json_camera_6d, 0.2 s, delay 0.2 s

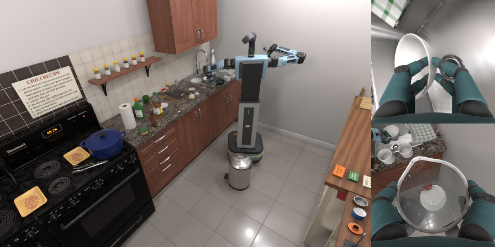R 925 -773 2449, -25 33 91, 87 -34 37, 112, tips 19 -67 128, 19 67 129, -19 60 133, -19 -62 132. L 349 -614 2890, 17 20 97, 37 89 -25, 0, tips 19 2 128, 19 -10 132, -19 -7 130, -19 9 129. Base. Camera 1984, -10 -82 -56
{"right": {"position": [0.925, -0.773, 2.449], "rotation": [-0.432, -0.880, 0.198, 0.865, -0.343, 0.365], "gripper": 0.112, "thumb": [0.019, -0.067, 0.128], "index": [0.019, 0.067, 0.129], "middle": [-0.019, 0.060, 0.133], "ring": [-0.019, -0.062, 0.132]}, "left": {"position": [0.349, -0.614, 2.890], "rotation": [0.912, -0.404, -0.076, 0.375, 0.893, -0.248], "gripper": 0.000, "thumb": [0.019, 0.002, 0.128], "index": [0.019, -0.010, 0.132], "middle": [-0.019, -0.007, 0.130], "ring": [-0.019, 0.009, 0.129]}, "base": [0.000, 0.000, 0.000]}

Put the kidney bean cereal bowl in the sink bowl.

{"right": {"position": [0.926, -0.773, 2.449], "rotation": [-0.432, -0.880, 0.198, 0.865, -0.343, 0.366], "gripper": 0.102, "thumb": [0.018, -0.048, 0.133], "index": [0.020, 0.037, 0.134], "middle": [-0.018, 0.001, 0.129], "ring": [-0.017, -0.001, 0.129]}, "left": {"position": [0.355, -0.572, 2.918], "rotation": [0.913, -0.402, -0.075, 0.374, 0.895, -0.242], "gripper": 0.000, "thumb": [0.016, -0.011, 0.122], "index": [0.020, 0.032, 0.093], "middle": [-0.014, 0.023, 0.109], "ring": [-0.014, -0.022, 0.108]}, "base": [0.000, 0.000, 0.000]}
